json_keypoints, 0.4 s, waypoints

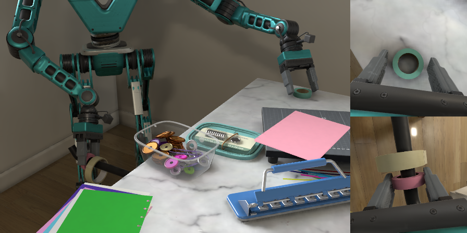R 535 -107 558, 54 -10 -83, 66 -56 50, 54. L 591 578 772, 66 4 -75, 5 -100 0, 74. Camera 1710 -60 1271, -88 18 -44, 20 98 -1
{"right": {"points": [469.5, -95.3, 657.9, 510.2, -86.3, 539.4, 559.1, -128.1, 576.2]}, "left": {"points": [511.4, 573.5, 861.6, 593.6, 530.9, 771.9, 588.5, 624.8, 771.9]}}

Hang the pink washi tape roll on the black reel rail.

{"right": {"points": [471.0, -93.5, 657.6, 505.1, -78.8, 534.1, 567.2, -131.9, 580.9]}, "left": {"points": [511.3, 573.6, 861.7, 592.4, 551.0, 772.1, 589.4, 605.0, 772.1]}}
